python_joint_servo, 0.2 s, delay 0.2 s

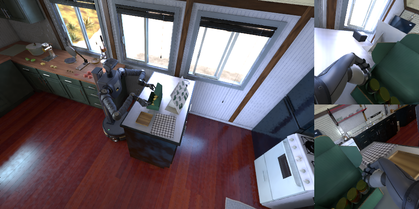R joints 76 44 -80 128 13 -91 156, 579 -119 104, 72 51 -47, 58 -82 1, 0, tips 16 44 123, 24 54 125, 6 53 124, -10 40 64, -21 39 58. L joints 67 41 -71 128 11 -93 149, 580 115 104, 72 -50 -47, -57 -82 0, 0, tips 16 -40 123, 24 -55 125, 6 -54 124, -10 -43 56, -22 -42 51. Torso joints 616. Base. Camera 884 -1241 1327, -13 67 -73, 97 23 4
right.servo_j([1.322, 0.767, -1.404, 2.238, 0.235, -1.582, 2.717])
right.gripper.move(0.000)
right.move_thumb(0.016, 0.044, 0.123)
right.move_index(0.024, 0.054, 0.125)
right.move_middle(0.006, 0.053, 0.124)
right.move_ring(-0.010, 0.040, 0.064)
right.move_little(-0.021, 0.039, 0.058)
left.servo_j([1.173, 0.723, -1.234, 2.229, 0.186, -1.620, 2.599])
left.gripper.move(0.000)
left.move_thumb(0.016, -0.040, 0.123)
left.move_index(0.024, -0.055, 0.125)
left.move_middle(0.006, -0.054, 0.124)
left.move_ring(-0.010, -0.043, 0.056)
left.move_little(-0.022, -0.042, 0.051)
torso.move(0.616)
base.move(0.000, 0.000, 0.000)

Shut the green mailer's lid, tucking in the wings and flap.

right.servo_j([1.379, 0.948, -1.301, 2.226, 0.415, -1.346, 2.557])
right.gripper.move(0.027)
right.move_thumb(0.015, 0.025, 0.125)
right.move_index(0.024, 0.068, 0.125)
right.move_middle(0.006, 0.068, 0.125)
right.move_ring(-0.010, 0.040, 0.066)
right.move_little(-0.021, 0.039, 0.059)
left.servo_j([1.229, 0.899, -1.119, 2.218, 0.400, -1.390, 2.453])
left.gripper.move(0.028)
left.move_thumb(0.015, -0.025, 0.125)
left.move_index(0.024, -0.069, 0.126)
left.move_middle(0.006, -0.068, 0.126)
left.move_ring(-0.010, -0.041, 0.063)
left.move_little(-0.021, -0.039, 0.057)
